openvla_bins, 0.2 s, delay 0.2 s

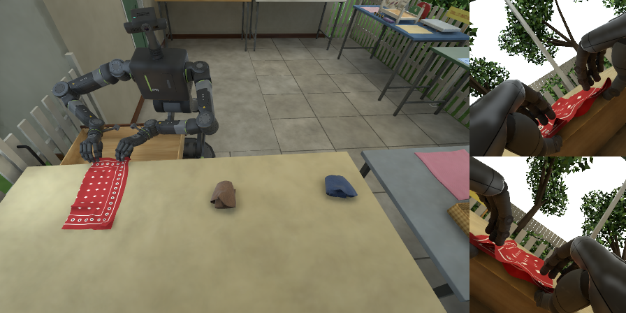R -645 16 1029, 23 97 -10, 19 -14 -97, 24, tips 15 26 125, 21 63 125, 4 66 125, -13 62 122, -27 66 109. L -538 9 1038, -35 93 -8, 24 17 96, 23, tips 15 -23 125, 21 -62 126, 4 -61 126, -12 -64 122, -28 -90 109. Base. Camera 902, 2 -69 -72

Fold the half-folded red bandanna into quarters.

128 126 128 129 126 129 24 128 130 128 128 125 128 128 126 128 128 125 127 128 125 128 128 127 128 129 129 127 12 128 125 127 128 132 127 128 131 127 128 131 128 128 128 128 128 128 128
